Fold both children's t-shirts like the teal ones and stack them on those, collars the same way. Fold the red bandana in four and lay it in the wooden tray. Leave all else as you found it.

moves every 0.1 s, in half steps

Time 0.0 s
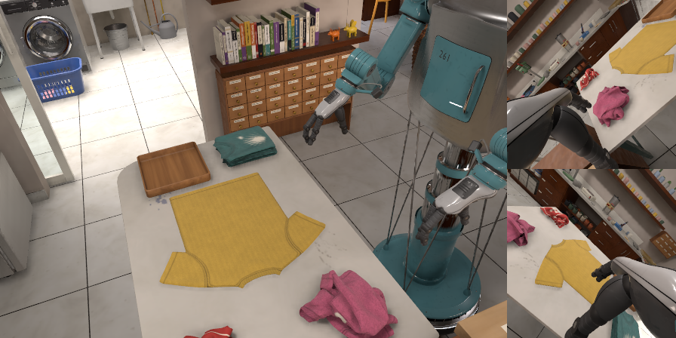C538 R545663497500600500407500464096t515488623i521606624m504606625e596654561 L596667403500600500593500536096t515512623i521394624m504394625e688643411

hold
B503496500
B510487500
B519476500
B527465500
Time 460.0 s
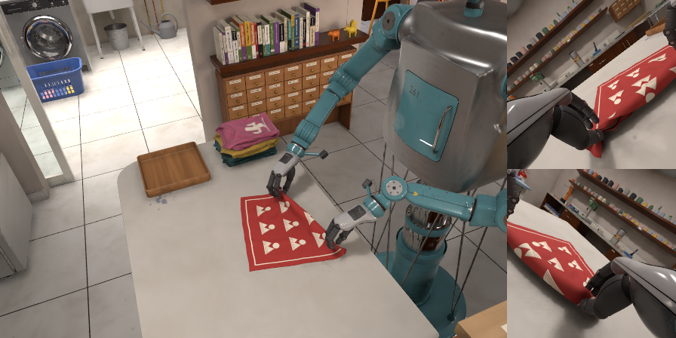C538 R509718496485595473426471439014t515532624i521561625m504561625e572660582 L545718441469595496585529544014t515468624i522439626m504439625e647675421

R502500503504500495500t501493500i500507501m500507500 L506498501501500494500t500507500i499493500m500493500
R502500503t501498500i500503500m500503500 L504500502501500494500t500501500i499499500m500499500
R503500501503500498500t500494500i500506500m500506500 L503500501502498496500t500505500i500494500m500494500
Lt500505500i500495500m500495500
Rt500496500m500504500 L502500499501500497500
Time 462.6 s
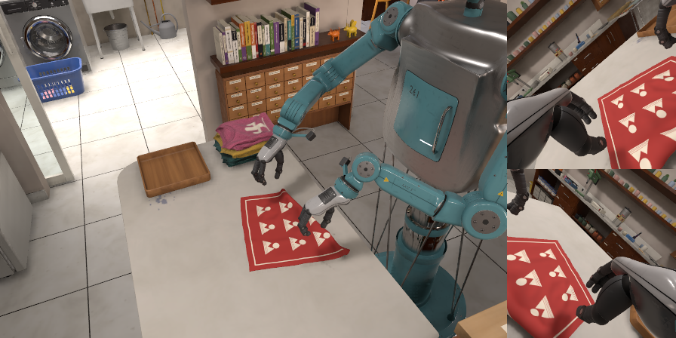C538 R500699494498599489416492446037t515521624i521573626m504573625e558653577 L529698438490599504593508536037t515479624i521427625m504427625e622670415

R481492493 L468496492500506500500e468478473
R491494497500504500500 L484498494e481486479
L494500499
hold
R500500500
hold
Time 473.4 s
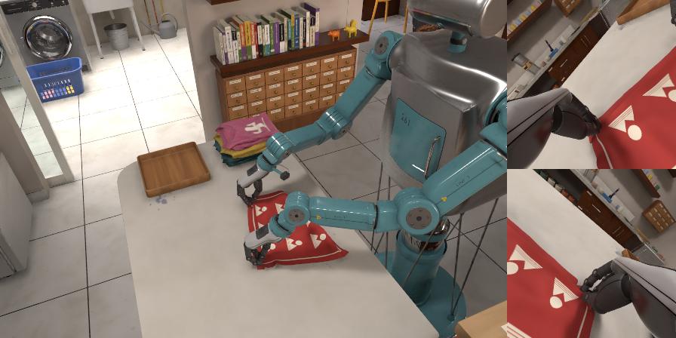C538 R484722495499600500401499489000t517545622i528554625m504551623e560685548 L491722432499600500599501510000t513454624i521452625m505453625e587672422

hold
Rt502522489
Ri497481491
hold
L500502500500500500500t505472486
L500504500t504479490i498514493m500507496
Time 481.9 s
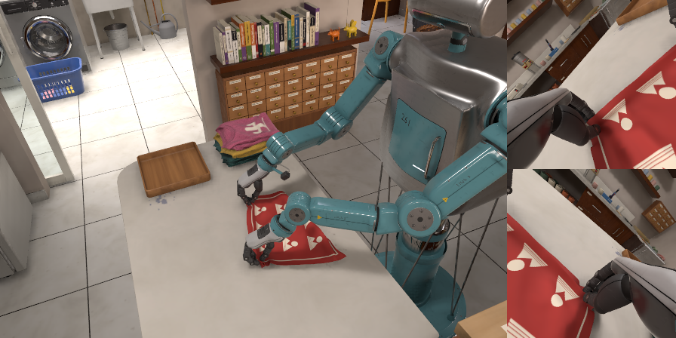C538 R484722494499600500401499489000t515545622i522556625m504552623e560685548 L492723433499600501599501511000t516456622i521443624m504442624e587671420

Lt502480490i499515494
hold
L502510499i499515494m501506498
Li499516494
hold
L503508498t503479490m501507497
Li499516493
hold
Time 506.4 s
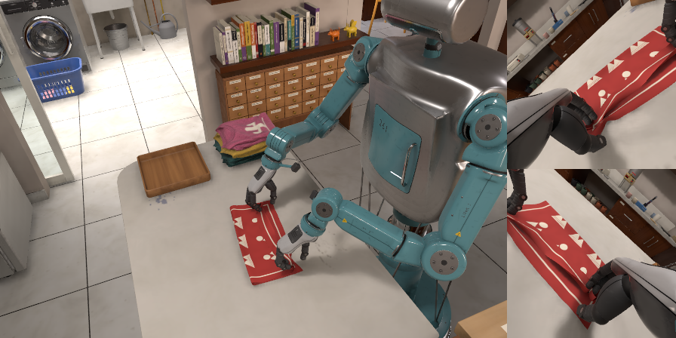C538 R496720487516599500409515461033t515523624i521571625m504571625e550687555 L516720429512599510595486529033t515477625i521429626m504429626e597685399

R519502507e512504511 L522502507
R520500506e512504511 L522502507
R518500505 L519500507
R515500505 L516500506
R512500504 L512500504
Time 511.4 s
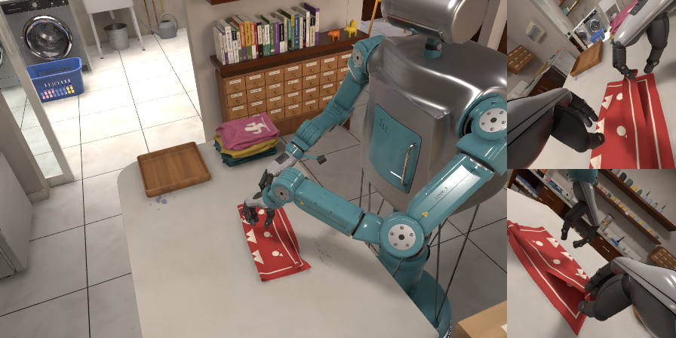C538 R504712491479596483415474455021t515529624i521564625m504564626e568687573 L492707454500600500581500442023t515472624i521434626m504434625e574672404

R512510507495498510500 L485510543500534500500
R510510505498496511500 L487510539500532500500
R510510505498496511500 L489512534500530500500
R509510503497496509500 L491512530501526502500
R508508505497496509500 L493516526501522502500
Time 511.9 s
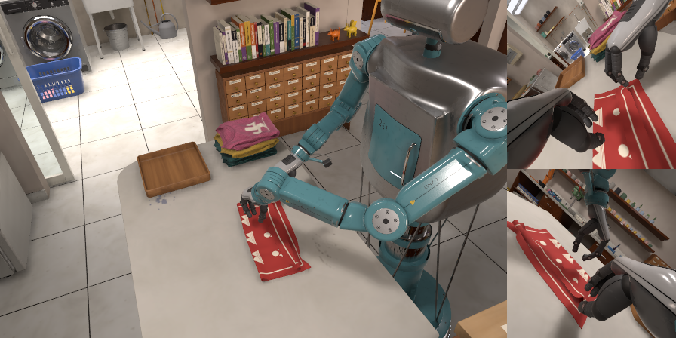C538 R506715492471593479419464454021t515529624i521564625m504564626e575686577 L489710464500600500563500422023t515472624i521434626m504434625e567667412

R505508504498496508500 L496520524500520500500e484482515
R505508504500498507500 L498522518500516500500e485482510
R504506502500498507500 L500522514500512500500e489488509
R503504501499498506500 L502520511502510499500e492492510
R503504501499496506500 L501516509500508500500e493492507
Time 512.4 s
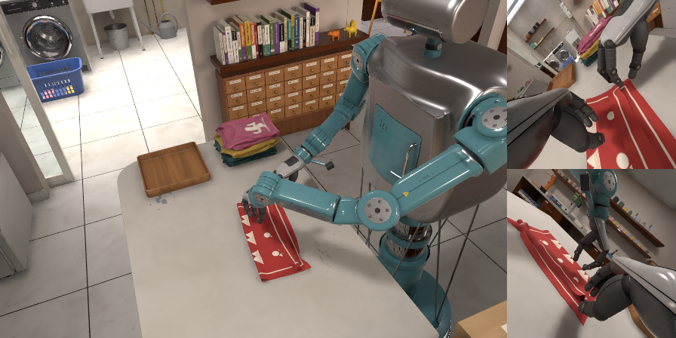C538 R507716493466591477423459452021t515529624i521564625m504564626e579685579 L489716468500600500552500415023t515472624i521434626m504434625e563663415

L500512507500506500500e493494504
R501502502499498503500 L502510506500504500500e495494503
hold
L500500500500502500500
L500500500
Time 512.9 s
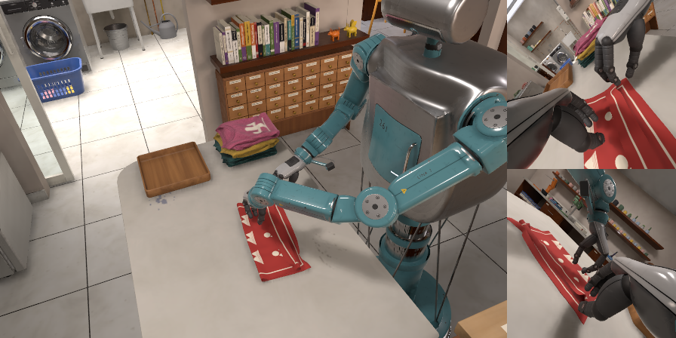C538 R507716493464590477424457451021t515529624i521564625m504564626e579685579 L489717469500600500550500413023t515472624i521434626m504434625e562662416

hold
hold
R495496496506500494500t500496500i500504500m500504500 L499500496
R491492494510500486500t500498500i500502500m500502500 L500500488
R486488490514500477500t500493500i500507500m500507500e430496491 L500502481e501498480
R483486489517498472500t500499500i500502500m500502500 L500502478
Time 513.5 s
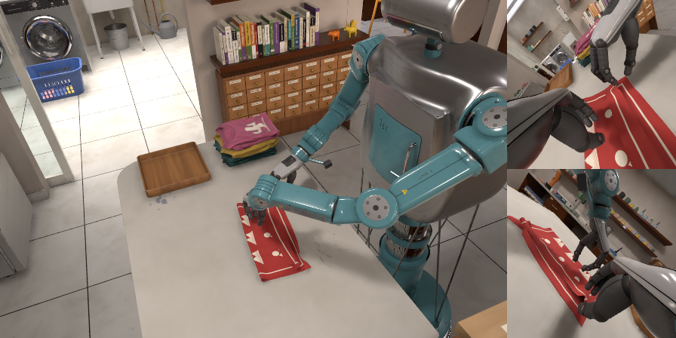C538 R506715492473595482420467449027t515526624i521568625m504568626e571685578 L489717467500600500549500413023t515472624i521434626m504434625e562662414

R480484487521496467500t500494500i500506500m500506500 L501500476
R480486487521496467500t500499500i500501500m500501500 L501500476
R480488487520498468500t500493500i500506500m500506500 L502504477
R481492489517498472500t500498500i500501500m500501500 L501504480500498500500
R481496489516498477500t500494500i500506500m500506500 L500504486
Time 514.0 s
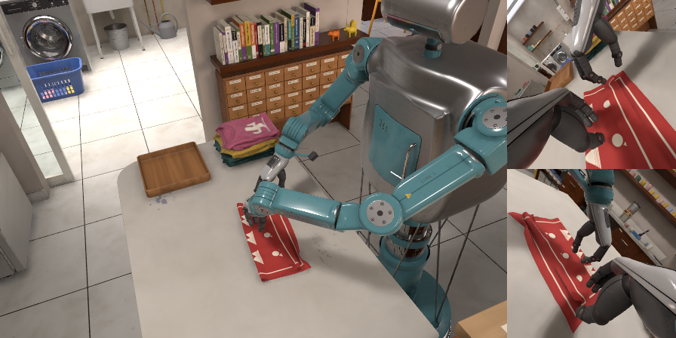C538 R502712489500600500417500444040t515519625i521574626m504574626e551683567 L489718461500600500550500413023t515472624i521434626m504434625e564662410

R480500491512500482500t500499500i500501500m500501500 L498504487
R480506491511500483500t500494500i500506500m500506500 L500508488
R481510493509500485500t500491500i500509500m500509499 L501510490
R484514494507500488500 L500512493
R487514494505500492500 L499510496
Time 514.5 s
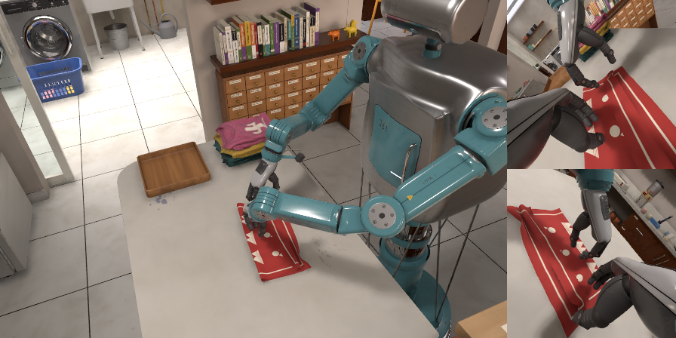C538 R497714488514598510419517444058t515511625i521584626m504584625e543682559 L489720458500600500550500414023t515472624i521434626m504434625e564663409

R491512497 L501508497
R493510497502500499500
L500504500
hold
hold
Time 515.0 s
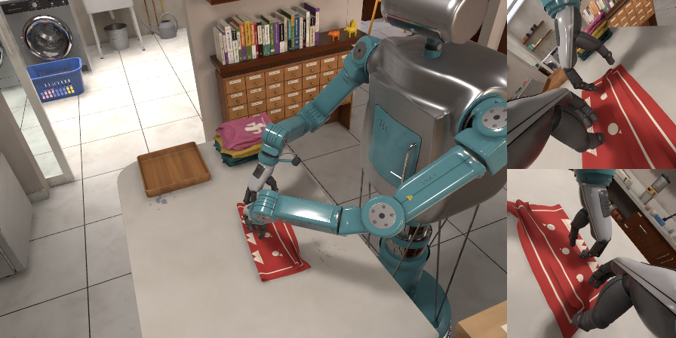C538 R496716487516598511419520445062t515509625i521585626m504585625e542682557 L489721458500600500550500414023t515472624i521434626m504434625e564663410

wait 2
L500502500
L500506500
L500506500
L500506500
L500506500
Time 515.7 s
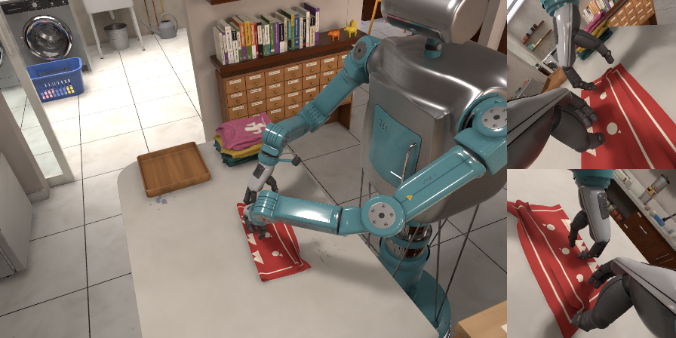C538 R496716487516598511419520445062t515509625i521585626m504585625e542682557 L489722458500600500550500414023t515472624i521434625m504434625e564663410

hold
L502506499
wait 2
R500504500
R500506500
R500510500 Lt501500500
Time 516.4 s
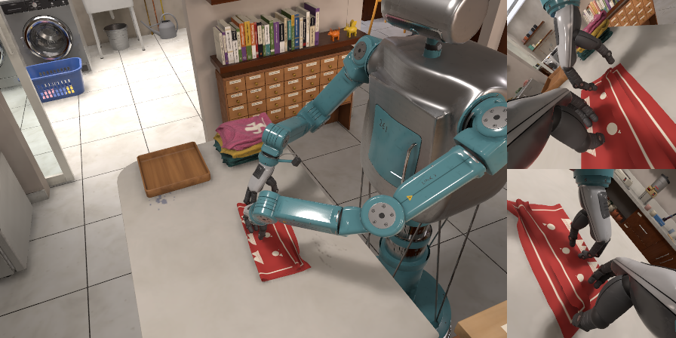C538 R496717487516598511419520445062t515509625i521585626m504585625e542682557 L489722458500600500550501414023t515472624i521435625m504435625e564663410

R500512500 Lm500499500
R501514502
R502512503501502497500
R505508504
R509504503500500500500
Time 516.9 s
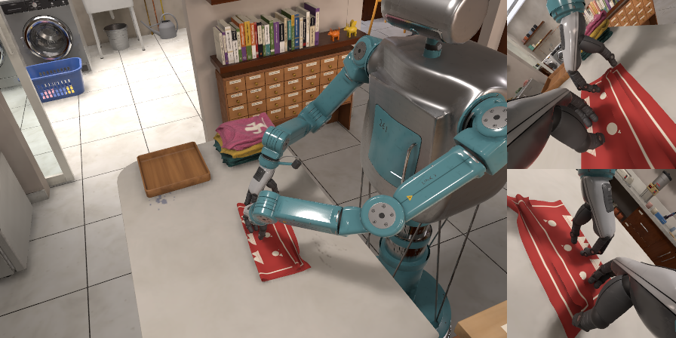C538 R497719488517598511419521445062t515509625i521585626m504585625e543683557 L489722458500600500550501414023t515472624i521435625m504434625e564663410

R517502508
R521500510 Li500499500
R522500512
R521500510
R521500510 Lm501499501
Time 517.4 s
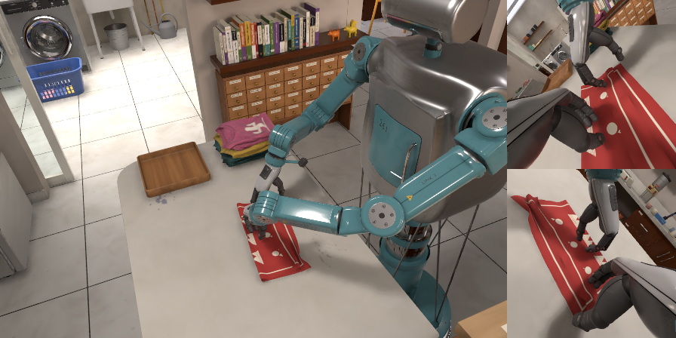C538 R502720490516598511419520445062t515509625i521585626m504585625e547683561 L489722458500600500550501414023t515472624i521434625m504434625e564663410

R521500510
R520500509
R520502509
R517500508
R514500507 Lm499499500
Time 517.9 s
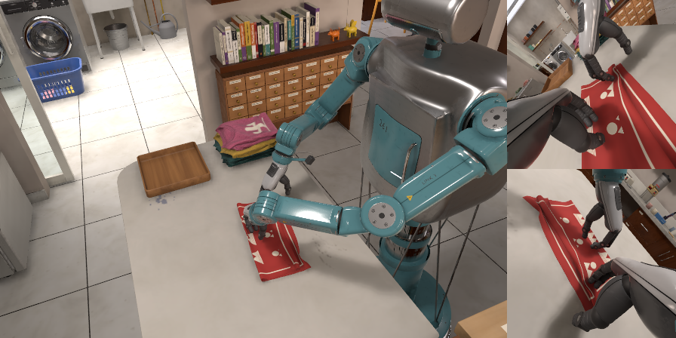C538 R507720492517598511419520445062t515509625i521585626m504585625e550684565 L489722458500600500550501414023t515472624i521434625m505434625e564663410

R510500505
R508500505 Lt501499500
hold
R503500501
hold
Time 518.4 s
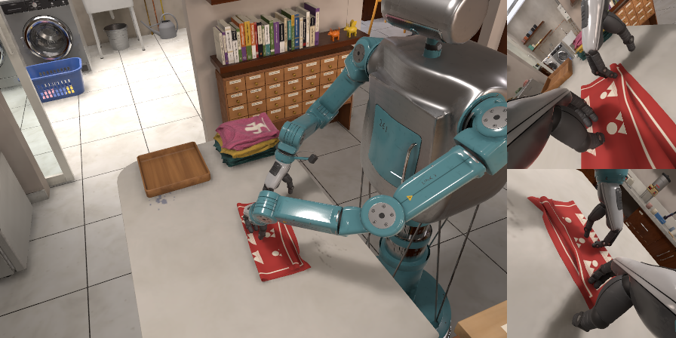C538 R509719493517598511419520445062t515509625i521585626m504585625e551684566 L489722458500600500550500414023t515472624i521434625m504434625e564663410

hold
Lt501500500
hold
R504500502 Lm500500501
R508500505
R514502507
R517502508
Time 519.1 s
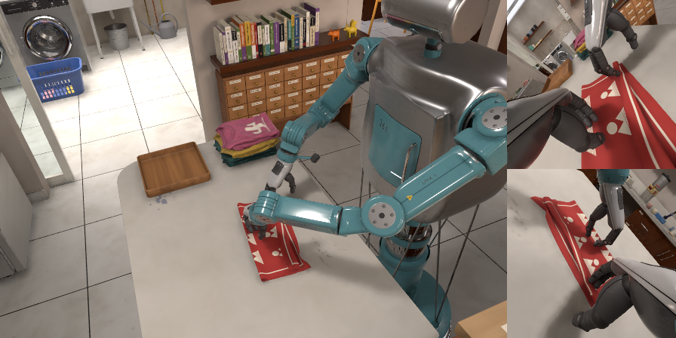C538 R511720494517598511419520445062t515509625i521586626m504585625e552684567 L489722458500600500550501413022t516472624i521434625m504435626e564663410

R517500508
R517500508
R518500510 Lt500501500
R518502510 Lm500499500
R519502507 Li500500501
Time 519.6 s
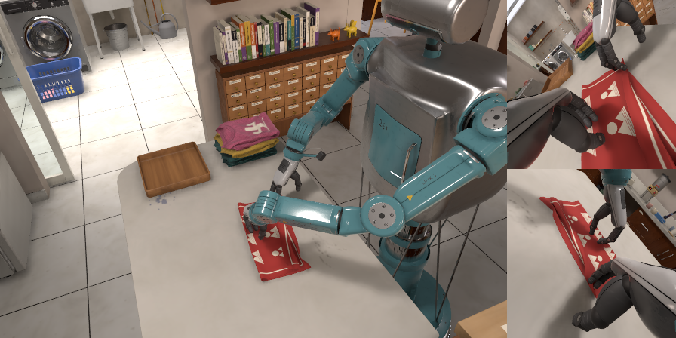C538 R516720497517598511419520445062t515509625i521585626m504585625e555684570 L489722458500600500550501413023t515472624i521434625m504434625e564663410

R519500507
R519500507
R514502507 Li500499500
R510502505 L501508497
R508500505 Lt500499500
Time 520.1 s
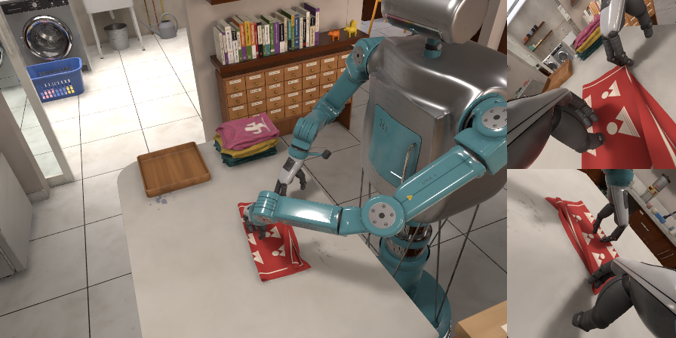C538 R520720498517598511419520445062t515509625i521585626m504586625e558684573 L489722458500600501550501413023t515472624i521435626m504434625e564663410

R504500502 L501506497
hold
Li500499500
Rm501499501 Lt499500500
hold
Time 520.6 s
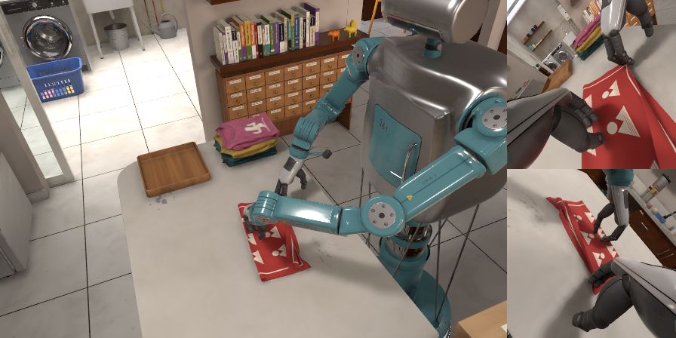C538 R521720499517598511419520445062t515509625i521585626m504586625e558684573 L489722458500600501550501413023t515472624i521434625m504434625e564663410

Li500499500
hold
hold
Lm501500500
hold
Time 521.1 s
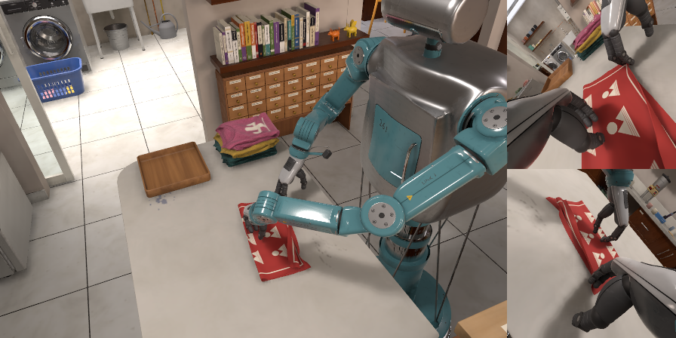C538 R521720499517598511419520445062t515508624i521585626m505586626e558684573 L489722458500600501550501413023t515472624i521434625m505434625e564663410

Rm500499499
Lm499500500
R500498500498498501500t500501500i500499500 Lt500501500
R504492502496498505500t501507500i500496500m500498500
R507484503495496508500t500504500m500496500 Lt500501501
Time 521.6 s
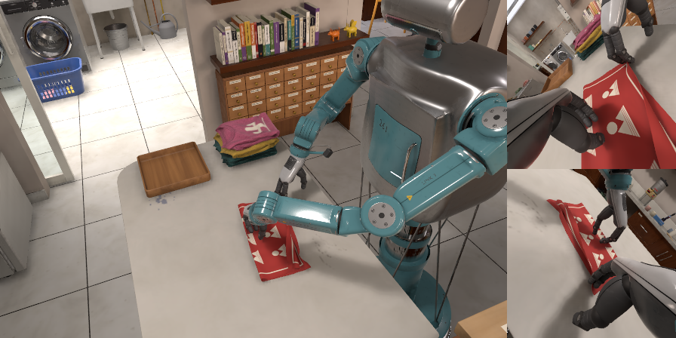C538 R521718499514598510419517444057t515512625i521583626m505585625e558683574 L489722458500600501550501413023t515472624i521434625m504434625e564663410

R506478501494492509500i500498500m500498500
R502476499492488510500t500510499i500493499m500495499 Li500499501
R498476497492484510500t500503500i500496500m500496500
R492474491494482509500t500504500i500495500m500495500
R485474488494480506500t500501500i500496500m500496500
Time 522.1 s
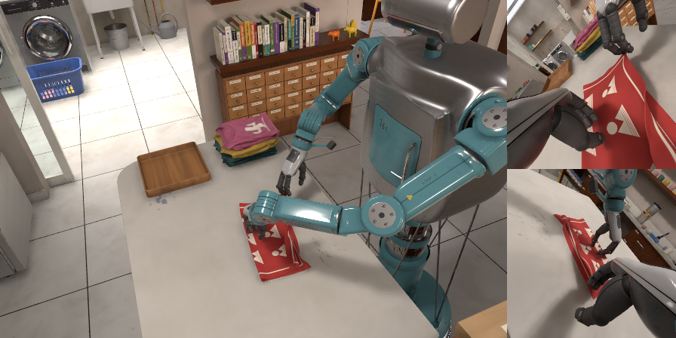C538 R520712497505600505426507433046t515518624i521577625m505580625e558680579 L489722458500600500550500413022t515472625i521434626m504434625e564663410

R482476488495480503500t500503500i500495500m500495500 Li500499500
R483482489497484502500t500504500i500495500m500495500
R487490492498488501500m499496500 Lt500502500
R492496495500494500500t500503500m499495500
Rt500504499i500497499m500499500 Lt500502499
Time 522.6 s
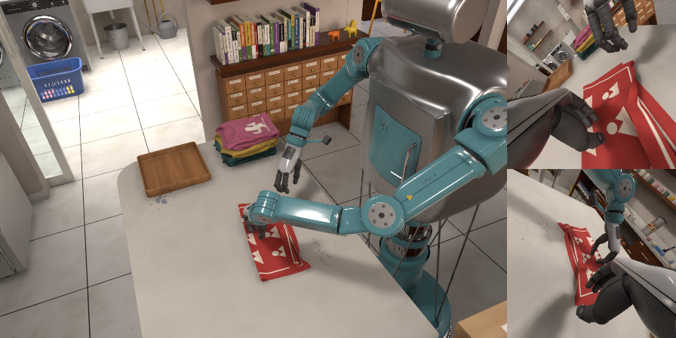C538 R517709495503600504434505425035t515522624i521571625m504573625e553678579 L489722458500600500550500413023t515472625i521434626m504434625e564663410

Rt501511498i500493499m500497500
Rt500501500i499500500m501500500
R499500498i500501501m500499500
R496500498500498500500t499500501i500499501m500496500 L502504499i500501500
R493500497500496500500 L502500499t500496500i500503499m500501500
